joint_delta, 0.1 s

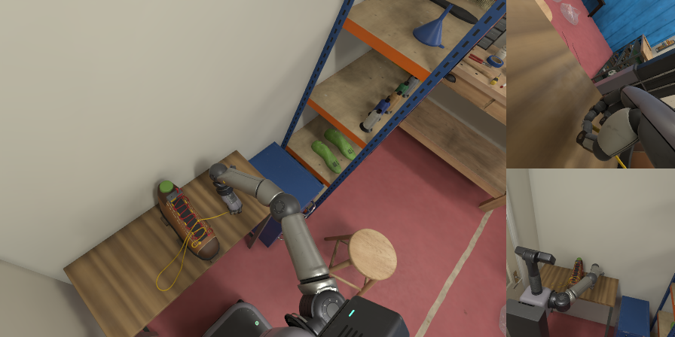R joints 96 30 45 51 131 99 6, 494 -266 25, 0 6 -100, -100 -3 0, 0, tips 14 32 90, 16 44 92, 6 38 54, -8 35 49. Torso joints 784. Base. Camera 251 88 1043, 27 -46 -84, -68 -71 17

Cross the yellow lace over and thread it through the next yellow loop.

R478465497506496473547500t500504498i501496497m500500500r500500500 B500500500
